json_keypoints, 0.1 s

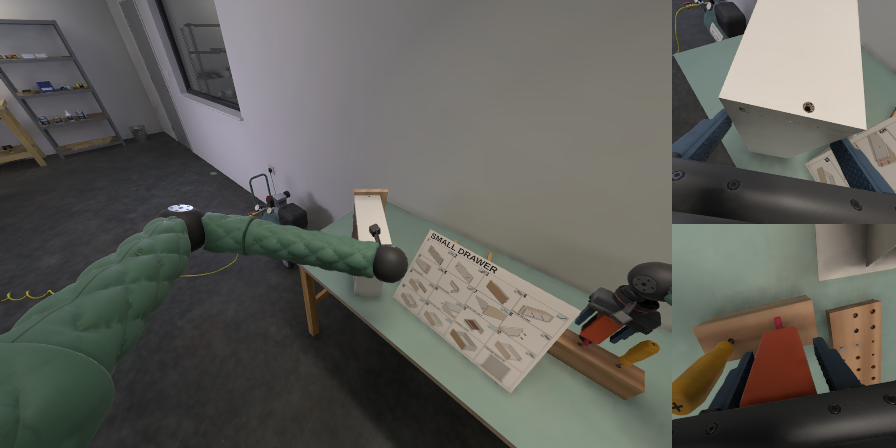R 479 -739 154, -1 0 -100, 71 70 -1, 64. L 679 -132 245, 75 0 -66, 0 -100 0, 110. Base. Camera 148 -9 801, 78 0 -62, 0 -100 -1
{"right": {"points": [480.4, -738.6, 274.1, 449.0, -768.1, 154.6, 508.7, -709.6, 153.7]}, "left": {"points": [588.9, -132.1, 324.0, 679.3, -196.6, 244.8, 678.9, -67.1, 244.7]}, "base": [0.0, 0.0, 0.000]}

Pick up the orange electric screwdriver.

{"right": {"points": [480.2, -738.5, 273.5, 449.0, -768.2, 154.0, 508.6, -709.6, 153.1]}, "left": {"points": [588.8, -131.7, 324.0, 679.2, -196.3, 244.9, 678.8, -66.7, 244.7]}}
